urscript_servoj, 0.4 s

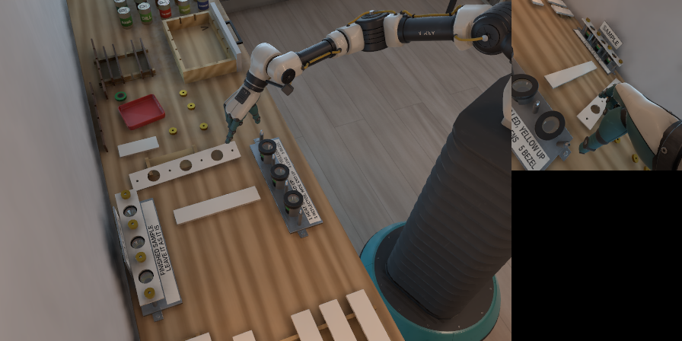R joints 5 63 81 69 -53 -10, 450 -597 117, 1 0 -100, 100 0 1, 71, tips 15 -12 123, 15 105 124, 6 43 75, -10 40 66, -21 39 60. Torso joints 407. Base. Camera 1047 111 1158, -41 -44 -80, -74 68 0
servoj([0.0898, 1.0989, 1.4087, 1.1977, -0.9232, -0.1804])
rq_move(66)
set_thumb([0.015, -0.012, 0.123])
set_index([0.015, 0.105, 0.124])
set_middle([0.006, 0.043, 0.075])
set_ring([-0.010, 0.040, 0.066])
set_little([-0.021, 0.039, 0.060])
set_torso([0.407])
set_base([0.000, 0.000, 0.0000])

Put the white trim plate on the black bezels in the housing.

servoj([0.0890, 1.0996, 1.4077, 1.1999, -0.9218, -0.1817])
set_index([0.015, 0.106, 0.124])
set_middle([0.006, 0.043, 0.074])
set_little([-0.021, 0.039, 0.059])
set_base([-0.043, -0.062, 0.1012])
